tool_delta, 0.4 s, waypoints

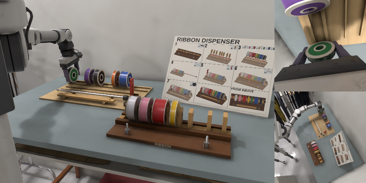R -356 338 1219, 6 99 15, -34 16 -93, 83. Base. Camera 383, -1 33 94, 100 2 0

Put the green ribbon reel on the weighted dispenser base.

R509493426500500500495 B500500500
